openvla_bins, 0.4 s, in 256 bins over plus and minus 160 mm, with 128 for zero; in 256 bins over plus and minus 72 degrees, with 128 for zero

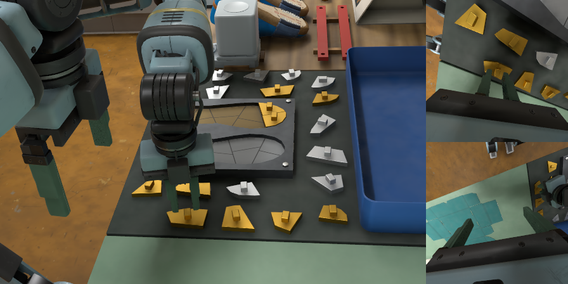R -146 29 646, 8 80 60, 23 -60 77, 110. L -46 100 966, 9 80 60, 99 -12 1, 23. Base. Camera 695, -9 -80 -60

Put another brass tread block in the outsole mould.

128 128 128 128 128 128 255 130 136 133 128 128 128 54 128 128 128
